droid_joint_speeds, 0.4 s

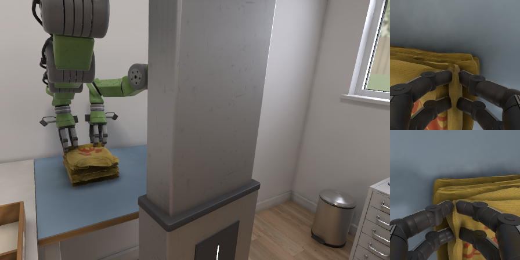R joints -15 50 11 21 151 115 -19, 596 -18 894, -23 9 -97, -97 6 24, 0, tips 18 -8 143, 18 8 143, -18 10 143, -18 -8 143. L joints -9 48 13 22 145 119 -37, 605 98 893, -24 -5 -97, 97 -9 -24, 3, tips 18 9 144, 18 -10 144, -18 -9 144, -18 9 143. Torso joints 786. Base. Camera -467 356 1282, 72 -64 -27, -65 -76 7

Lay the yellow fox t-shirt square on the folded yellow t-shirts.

[0.00, 0.04, -0.07, 0.01, 0.02, -0.08, 0.04, 1.00, 0.000, 0.000, 0.000, 0.000, 0.000, 0.000, 0.000, 0.000, 0.000, 0.000, 0.000, 0.000, 0.00, 0.05, -0.09, 0.01, 0.06, -0.10, 0.05, 1.00, 0.000, 0.000, 0.000, 0.000, 0.000, 0.000, 0.000, 0.000, 0.000, 0.000, 0.000, 0.000, 0.000, 0.000, 0.000, 0.000]
